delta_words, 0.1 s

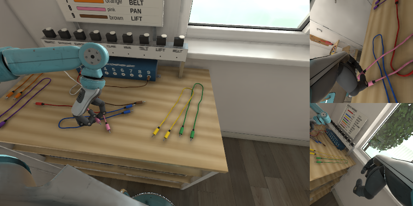R 402 195 106, -15 96 24, -26 -27 93, 10, tips 17 29 106, 18 65 107, 6 44 74. L -200 404 228, 23 96 -13, 69 -7 72, 1, tips 18 -34 106, 19 -56 108, 6 -44 63. Base. Camera 451, 0 79 61, 100 0 0

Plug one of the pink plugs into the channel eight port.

R right 0 open 1t500500500i500500500m500500500 L right 17 up 6 away 22 tipnear 1 ccw 17 tipleft 2 close 1t500495498i501506497m500500500 B500500500
